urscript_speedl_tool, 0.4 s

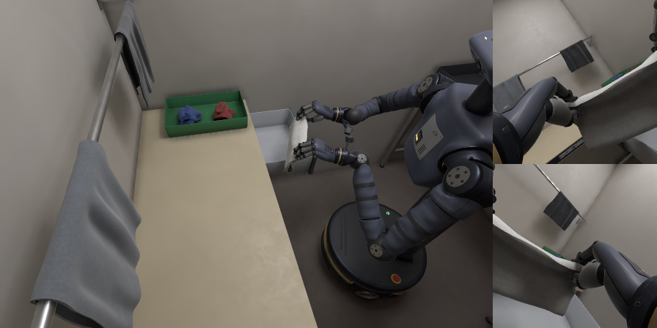R 238 730 879, -81 57 10, -57 -82 11, 3, tips 15 38 124, 23 56 127, 4 56 127, -12 44 120, -28 49 109. L 202 730 682, -79 57 21, 57 82 -11, 3, tips 16 -36 124, 20 -55 127, 5 -53 126, -13 -46 121, -28 -49 109. Base. Camera 1636, 0 76 65, 100 0 0

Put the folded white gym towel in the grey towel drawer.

speedl(in_tool([-0.059, 0.037, 0.068, 0.09, 0.15, -0.13]), a=5) # right
rq_move(255) # right
set_thumb([0.000, 0.000, 0.000]) # right
set_index([0.000, 0.000, 0.000]) # right
set_middle([0.000, 0.000, 0.000]) # right
set_ring([0.000, 0.000, 0.000]) # right
set_little([0.000, 0.000, 0.000]) # right
speedl(in_tool([0.065, -0.016, 0.044, -0.05, -0.16, -0.14]), a=5) # left
rq_move(255) # left
set_thumb([0.000, 0.000, 0.000]) # left
set_index([0.000, 0.000, 0.000]) # left
set_middle([0.000, 0.000, 0.000]) # left
set_ring([0.000, 0.000, 0.000]) # left
set_little([0.000, 0.000, 0.000]) # left
set_base([0.000, 0.000, 0.000])
